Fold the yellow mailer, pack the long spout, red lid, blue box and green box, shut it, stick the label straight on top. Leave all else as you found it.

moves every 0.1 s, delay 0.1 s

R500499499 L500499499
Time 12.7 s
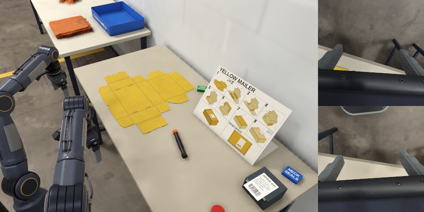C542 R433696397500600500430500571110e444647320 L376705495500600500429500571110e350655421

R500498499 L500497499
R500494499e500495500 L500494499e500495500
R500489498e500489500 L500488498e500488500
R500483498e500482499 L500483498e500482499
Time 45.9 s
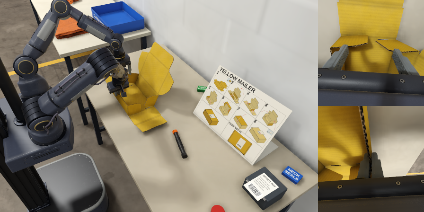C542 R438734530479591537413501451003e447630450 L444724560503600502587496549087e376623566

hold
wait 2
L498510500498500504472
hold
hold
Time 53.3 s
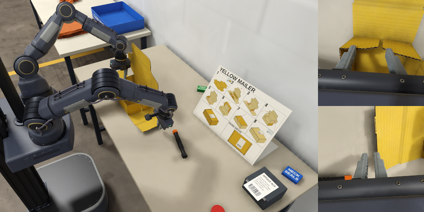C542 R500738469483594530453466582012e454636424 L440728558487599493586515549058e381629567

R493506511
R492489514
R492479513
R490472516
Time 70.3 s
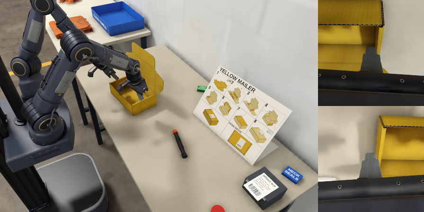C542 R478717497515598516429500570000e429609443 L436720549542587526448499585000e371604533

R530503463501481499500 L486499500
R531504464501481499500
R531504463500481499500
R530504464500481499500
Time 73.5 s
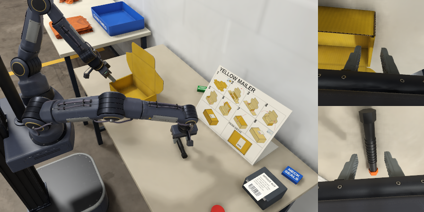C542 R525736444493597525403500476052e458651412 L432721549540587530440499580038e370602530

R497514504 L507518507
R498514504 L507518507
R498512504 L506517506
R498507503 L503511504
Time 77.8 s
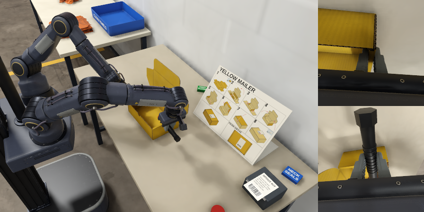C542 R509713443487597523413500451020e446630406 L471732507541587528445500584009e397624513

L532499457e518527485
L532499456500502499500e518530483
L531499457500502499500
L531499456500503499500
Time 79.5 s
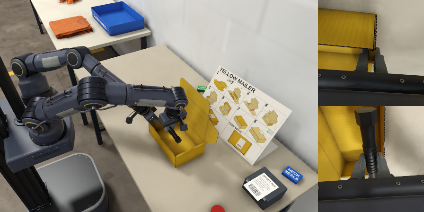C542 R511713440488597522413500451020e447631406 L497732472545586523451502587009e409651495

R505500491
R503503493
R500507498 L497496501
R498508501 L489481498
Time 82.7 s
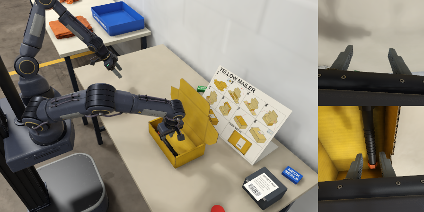C542 R508728446487597523413500451032e450635407 L440720566550587504491500600069e354614570

R492474511500501500500 L479503548500506500500
R495483507 L480504547500506500500
L481503545500505500500
L487501529
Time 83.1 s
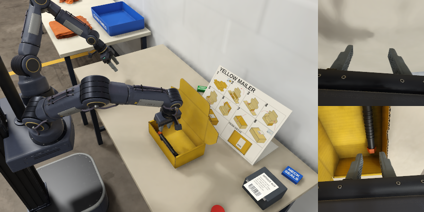C542 R506720450488597523412500452032e447631408 L433721583550587501498500600069e343621580

L495500511
R499500499
hold
hold
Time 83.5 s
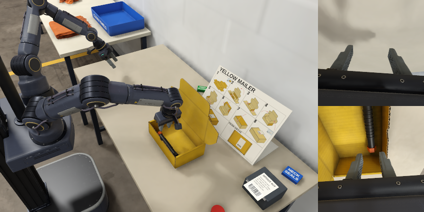C542 R506720450487597523412500452032e447631408 L430722591550587499501500600069e338624584

hold
L499499499
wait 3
R499497500 L499497499
R499490500e501494498 L499490499e499495502
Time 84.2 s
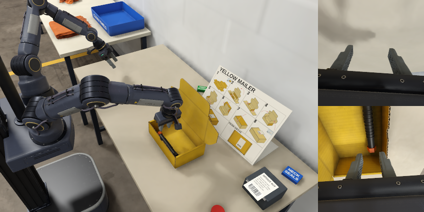C542 R506720450487597523412500452032e447631408 L430721590550587500501500600069e338624584

R499481500e501485498 L499482500e499486503
R499474499e501478500 L499475500e500479502
R499474499e500477501 L499474500e500477500
R499477500e501479501 L499476500e500479500
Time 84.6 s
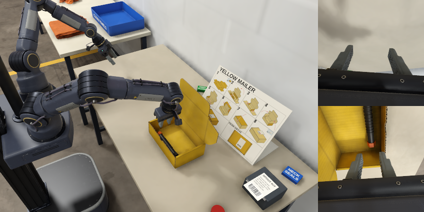C542 R506711450487597523412500452032e447623408 L430713590550587500501500600069e337617584

R499482500e502481501 L499482500e503481502
R499491500 Le503490502
L499498499
hold
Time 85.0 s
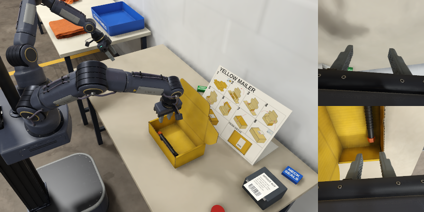C542 R506707450487597523412500452032e447618408 L430708590550587500501500600069e337611585

hold
hold
hold
B500496500
B500488500
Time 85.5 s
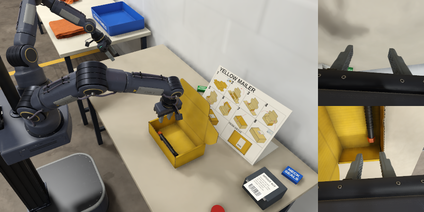C542 R506706450487597523412500452032e447618408 L430708590550587500501500600069e337611585

B501478501
B501469501
B501461501
B501454501
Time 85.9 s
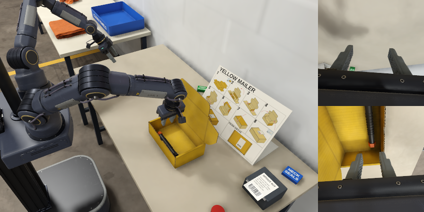C542 R511706442488597523412500452032e454618398 L435708582550587499501500600069e343611574

B502447501
B502441501
B502435502
B503432502
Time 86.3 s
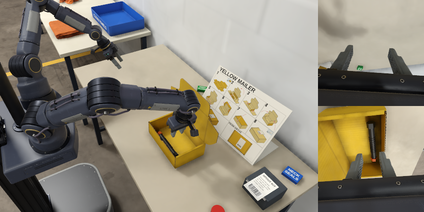C542 R522706423487597523413500451032e466618378 L446708563550587500500500600069e355611554

B503428502
B502426502
B502424502
B502425501
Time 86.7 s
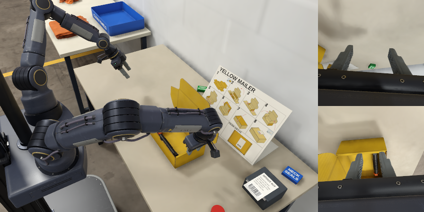C542 R538706399487597523413500451032e482618353 L460708538550587500500500600069e369611528

B503427501
B503430502
B502435502
B502440501
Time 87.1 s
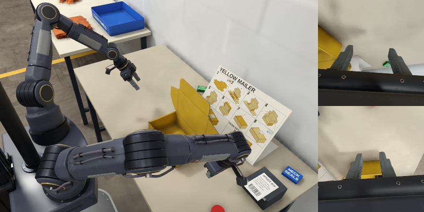C542 R553706374487597523413500450032e497618328 L476708513550587500499500600069e384611503

B502446501
B502452501
B501459501
B501468501
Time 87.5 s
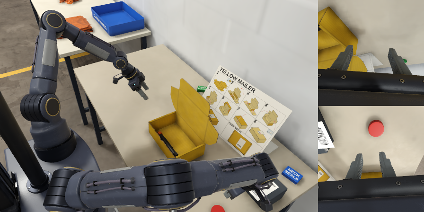C542 R565706356487596523413500450032e508618312 L486708495550587501499500600069e394611486

B501476501
B500487500
hold
hold
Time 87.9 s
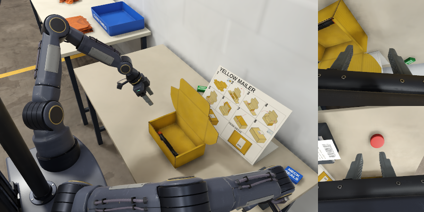C542 R569706349487596523413500450032e511617306 L491708488550587501499500600069e398611481

hold
hold
L500499499
hold
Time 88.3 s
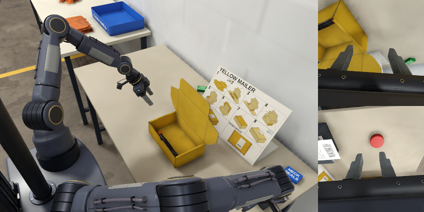C542 R569706350487597523413500450032e511618306 L490708488550587501499500600069e398611480

hold
R493516505500500500540
R487532509500500500540
R483542512500500500540
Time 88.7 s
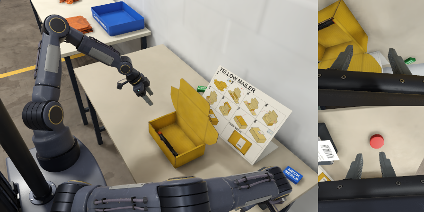C542 R566713351487597523413500450037e512619306 L490708488550587501499500600069e398611481

R483540512500501499540
R483541513500501500530
R484539511
R487536510
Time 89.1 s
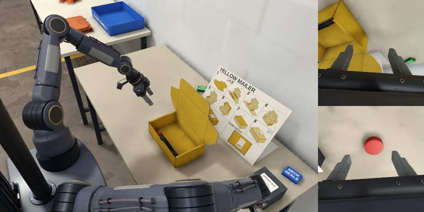C542 R560730356487597522413499451081e516625309 L490708488550587501499500600069e398611481

R490532509
R493530508
R494528506
R497517504
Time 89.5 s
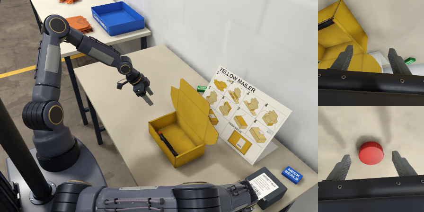C542 R557743360487597523413500451081e520632311 L490708488550587501499500600069e398611481

hold
hold
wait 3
R500499499
hold
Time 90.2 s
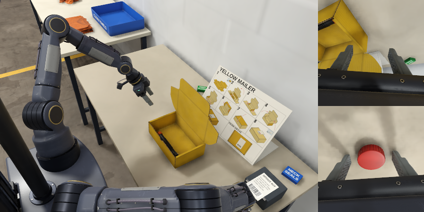C542 R557744360487597523413500451081e521633312 L490708488550587501499500600069e398611481

hold
hold
R499500499500500499461 L507505515500502500500
L516510530500504500500
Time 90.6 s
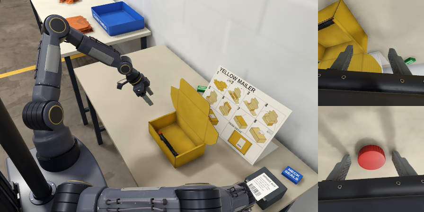C542 R557744360487597523413500451081e521633312 L492708490550587500500500600069e398613482

R499499500500500500500 L519514538500505500500
L520513537500505499500
L519513537500505500500
L519513537501505500500
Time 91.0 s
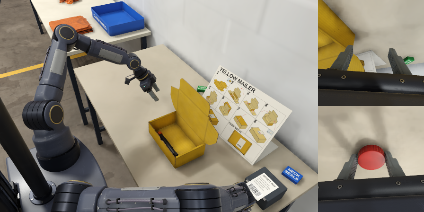C542 R557744360487597523413500451051e520633311 L500715506550587496507501600069e402629491

L520513537501504500500
R499497500 L520513538500504499500
R499489500 L520512537500505499500
R498480502 L519512535501505499500
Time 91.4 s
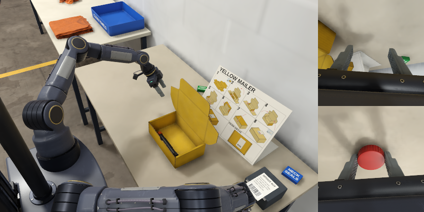C542 R557743360487597523413500451051e520632311 L508720521549587492514501599069e411645494

R496465506 L512508523
R492453512 L504502509
R489448519
R485453526
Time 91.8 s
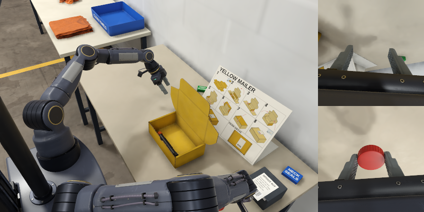C542 R554726365488597523413501451051e514620312 L511722527550586492516500599069e416651494

R482466535
R479477544
R477488549501500499500
R476495551
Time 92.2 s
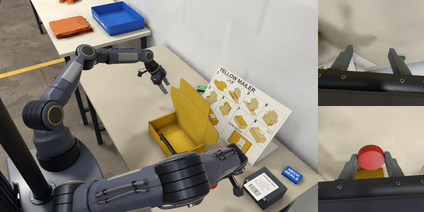C542 R546716382488597523413501451051e511613320 L511722527550586492516500599069e416651494

R476498551501500499500
R477498550501500499500
R476499549501500499500
R476499549501500499500
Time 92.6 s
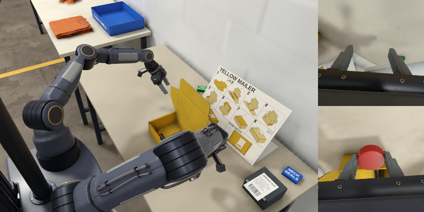C542 R537715403489597524413502451051e511613333 L511722527550586492516500599069e416650494

R476499551501500499500
R477498551
R476498551501500499500
R476498549501500498500
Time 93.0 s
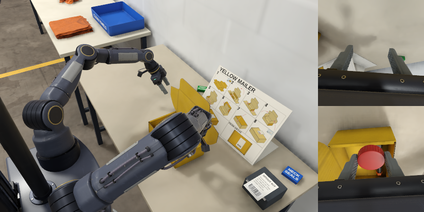C542 R528715422490597524413503451051e509614345 L511722527550586492516500599069e416650494

R476498551
R477499550501500499500
R477499549501500499500
R476500550
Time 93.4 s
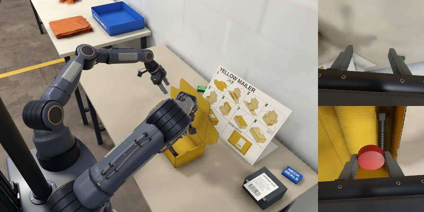C542 R517715445492597525413505451051e504619365 L511722528550586492516500599069e416650494

R479506548501500499500
R482517545501500499500
R491532535
R499544523
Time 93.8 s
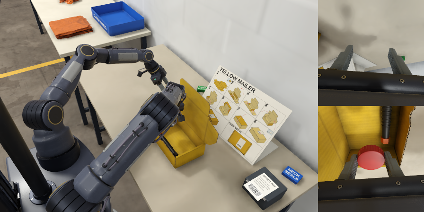C542 R510719462493597525413506451051e499625377 L511722528550586492516500599069e416650494

R504546513
R505542507
R504534503
R502528500
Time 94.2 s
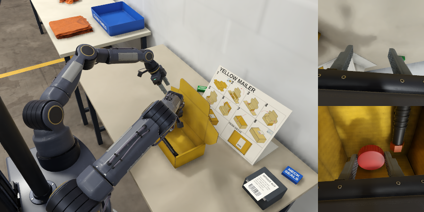C542 R512739468493597525413506451051e499643387 L511722527550586492516500599069e416650494

R501516499
R501506499
hold
hold
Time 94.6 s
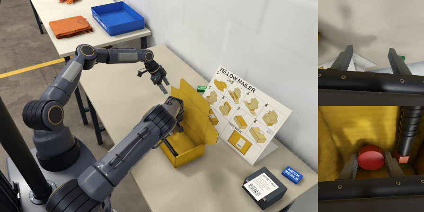C542 R512743469493596525413507451051e499647388 L511722527550586492516500599069e416650494

hold
hold
L500498498
hold
L500498498
L500499498
hold
hold
R499499498500500500511
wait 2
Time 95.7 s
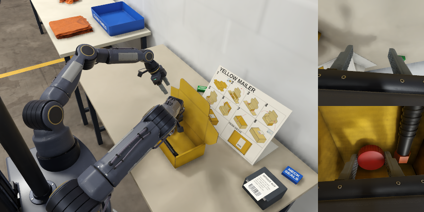C542 R512743468493596525413506451051e499647388 L511722527550586492516500599069e416650494

R500499499
hold
hold
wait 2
R498487498
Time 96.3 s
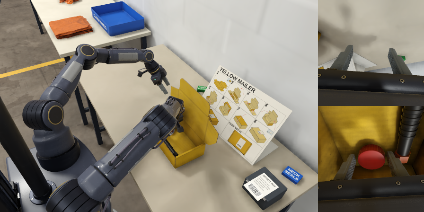C542 R512743468493596525413506451062e499647388 L511722527550586492516500599069e416650494

R496465497
R494448495
R490442493
R491450484500502500500
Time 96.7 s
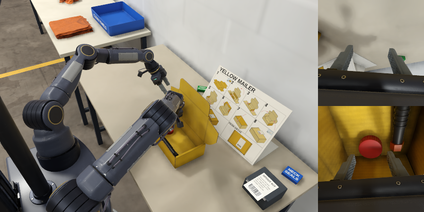C542 R511732468493596526413507451062e498638385 L511722527550586492516500599069e416650494

R499462470500507500500
R509479457500511501500
R517490450500514501500
R522497447500515501500
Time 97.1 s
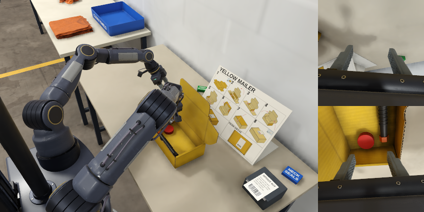C542 R512716455496596527408507461062e499618371 L511722527550586492516500599069e416650494

R525498448500515501500
R529498449501516501500
R531497452501516501500
R535496452500517501500
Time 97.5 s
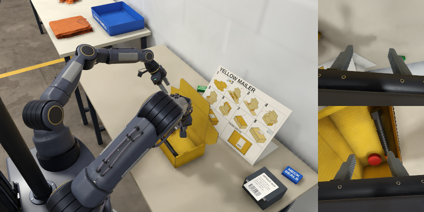C542 R521715437500596528402506480062e501611360 L511722527550586492516500599069e416650494

R536495454500516501500
R537496457500514501500
R539497457500513501500
R540498459501514501500
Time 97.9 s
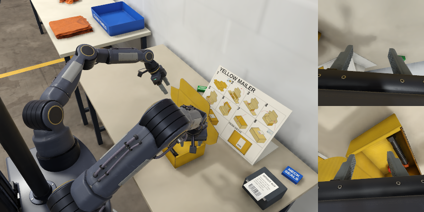C542 R535714418505596528400505502062e503608348 L511722527550586492516500599069e416650494

R540498461501515501500
R538499466501516500500
R539500468501519500500
R540501468501519500500
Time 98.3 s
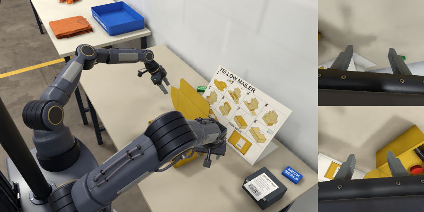C542 R552713403509596527403503523062e506608339 L511722527550586492516500599069e416650494

R542501468501519500500
R545501466501518500500
R546501466501518500500
R546501465501518500500
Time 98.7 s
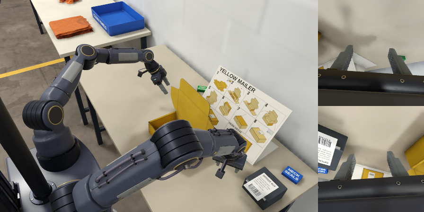C542 R572714388517595525414502551062e511613335 L511722527550586492516500599069e416650494

R546501466501519500500
R545501466501518500500
R546501466501518500500
R536500473501514500500
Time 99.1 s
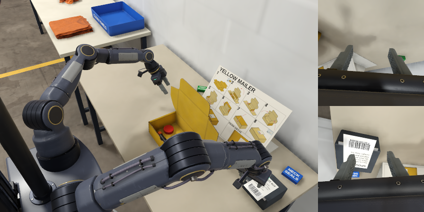C542 R589714376522595521428501569062e515619333 L511722527550586492516500599069e416650494

R518500485
R503499496500502500500
R499499499
hold
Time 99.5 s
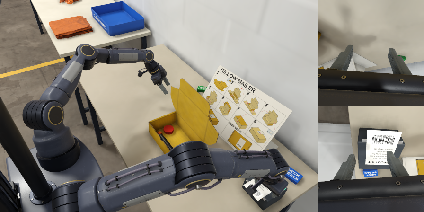C542 R598715369524595519437500578062e518624333 L511722527550586492516500599069e416650494

hold
hold
R499499500 B501500500
B507501500
B518502499
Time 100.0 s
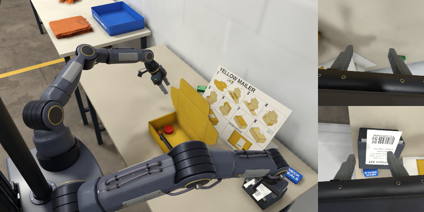C542 R598715369524595519437500578062e518624333 L512722527550586492516500599069e416650494

B532504499
B544506498
B553507498
B558508498
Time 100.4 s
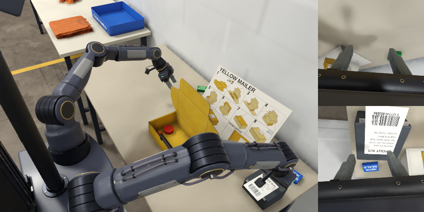C542 R610715377524595519438500578062e527625340 L524722535550586492517500599069e426651501

B560508498
B558508498
B553507498
B543506498
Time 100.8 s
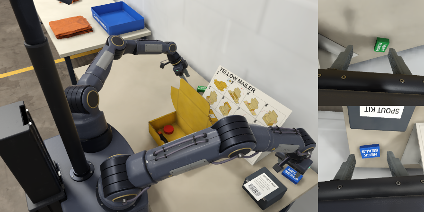C542 R631715392524595519438500579062e550624356 L546723551549587491517500599069e450650519

L498497498500500500500 B534505498
B521503499
hold
hold
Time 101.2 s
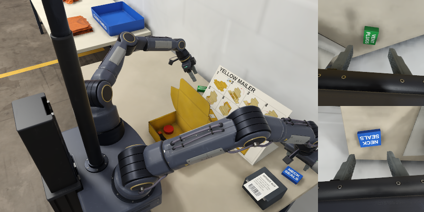C542 R639715397524595519438500579062e558624362 L555723556549587491518500598069e459650525

hold
L500499500
hold
hold
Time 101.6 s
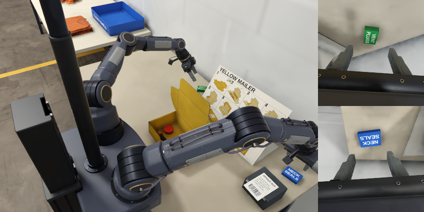C542 R639715397524595519438500579062e558624362 L554722556549587491518500598069e459650525

hold
R503516501500499500538 L508515497500502500500
R507533503499498501500 L518532495500503500500
R509544505498497502500 L523540493500503500500
